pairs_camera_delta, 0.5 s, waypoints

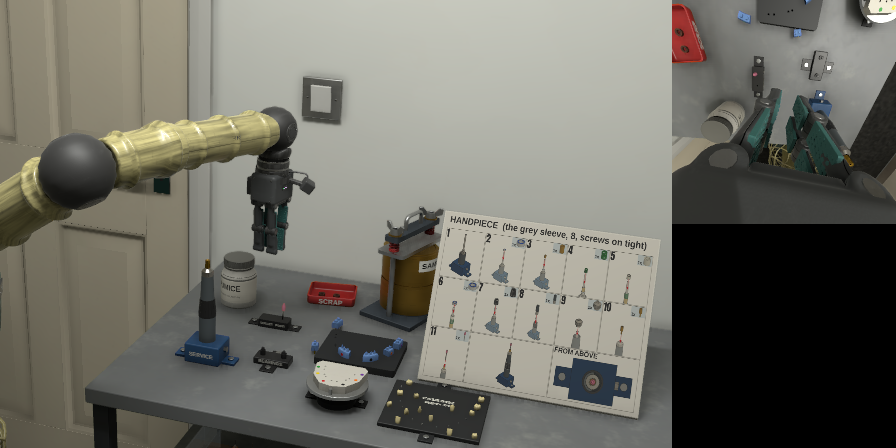R -134 35 1890, -7 95 32, -43 26 -86, 19. Base. Camera 896, 5 -94 -34

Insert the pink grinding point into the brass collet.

position x=+45 y=+70 z=+78 rotation rx=-0.1 ry=+0.1 rz=-0.2 | base forward=+0 left=+0 turn_left=+0.0
